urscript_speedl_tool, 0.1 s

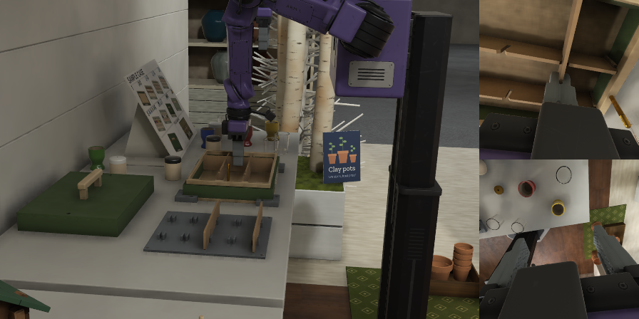R 85 213 2124, 0 100 0, 10 0 100, 94. L 4 495 1690, 0 100 0, 12 0 99, 3. Base. Camera 533, 0 28 96, 100 -2 0

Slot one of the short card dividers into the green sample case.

speedl(in_tool([0.000, 0.000, 0.000, 0.00, 0.00, 0.00]), a=5) # right
rq_move(0) # right
speedl(in_tool([0.000, 0.001, 0.013, 0.00, 0.00, 0.00]), a=5) # left
rq_move(254) # left
set_base([0.000, 0.000, 0.00])
